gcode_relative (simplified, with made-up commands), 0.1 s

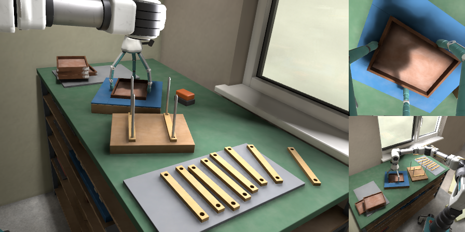R 659 -162 858, 3 1 -100, -86 -50 -4, 144, tips 0 -76 200, 70 38 200, -70 38 199. Base. Camera -258 -841 1290, 80 41 -44, 49 -87 8

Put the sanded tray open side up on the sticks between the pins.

G91 G1 X-0.5 Y-0.8 Z10.3 A0.0 B0.0 C-0.2 S128.6
